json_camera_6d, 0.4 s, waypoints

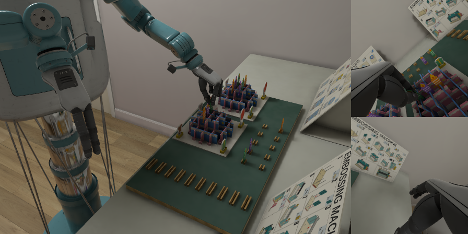R -184 34 634, 3 82 56, 48 49 -73, 96, tips 15 -12 123, 21 106 124, 4 106 125. L 128 -54 1101, 11 85 51, -89 -15 44, 0, tips 16 -39 124, 17 -52 126, 7 -45 63. Base. Camera 710, -3 -82 -56
{"right": {"position": [-0.184, 0.034, 0.634], "rotation": [0.877, -0.290, 0.383, 0.480, 0.485, -0.731], "gripper": 0.096, "thumb": [0.015, -0.012, 0.123], "index": [0.021, 0.106, 0.124], "middle": [0.004, 0.106, 0.125]}, "left": {"position": [0.128, -0.054, 1.101], "rotation": [-0.451, 0.504, -0.737, -0.885, -0.149, 0.440], "gripper": 0.000, "thumb": [0.016, -0.039, 0.124], "index": [0.017, -0.052, 0.126], "middle": [0.007, -0.045, 0.063]}, "base": [0.000, 0.000, 0.000]}

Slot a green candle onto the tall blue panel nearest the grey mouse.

{"right": {"position": [-0.184, 0.034, 0.634], "rotation": [0.877, -0.290, 0.383, 0.480, 0.485, -0.731], "gripper": 0.096, "thumb": [0.015, -0.012, 0.123], "index": [0.021, 0.106, 0.124], "middle": [0.004, 0.106, 0.125]}, "left": {"position": [0.128, -0.044, 1.109], "rotation": [-0.451, 0.504, -0.737, -0.886, -0.149, 0.439], "gripper": 0.000, "thumb": [0.018, -0.051, 0.120], "index": [0.019, -0.042, 0.122], "middle": [0.007, -0.045, 0.063]}, "base": [0.000, 0.000, 0.000]}
